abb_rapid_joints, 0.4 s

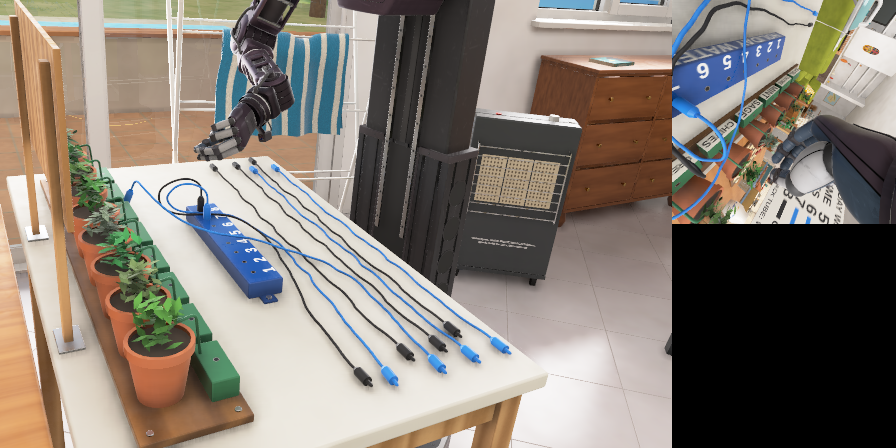R joints 4 38 -63 116 -49 -51 0, 401 -87 169, 85 -40 -35, 38 92 -11, 4, tips 12 32 104, 20 48 105, 5 48 105, -8 34 52, -18 34 47. Torso joints 841. Base. Camera 1025 857 536, -66 -63 -40, -72 69 9
MoveAbsJ [4.3,38.1,-63.1,115.5,-49.3,-50.6,0.0], vmax, fine, tool0;
g_MoveTo 4.0;
Set_thumb [12.3,31.6,103.5];
Set_index [19.5,48.1,104.7];
Set_middle [4.9,48.2,104.9];
Set_ring [-8.4,34.1,52.4];
Set_little [-17.8,33.5,47.2];
Set_torso [841.3];
Set_base [0.0,0.0,0.0];

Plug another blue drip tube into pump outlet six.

MoveAbsJ [0.9,33.4,-62.5,109.6,-61.3,-50.7,6.1], vmax, fine, tool0;
g_MoveTo 6.7;
Set_thumb [12.2,29.4,104.0];
Set_index [19.5,48.6,104.8];
Set_middle [5.3,49.2,105.2];
Set_ring [-8.4,34.1,54.4];
Set_little [-17.8,33.5,48.7];
Set_base [0.1,-0.2,0.0];
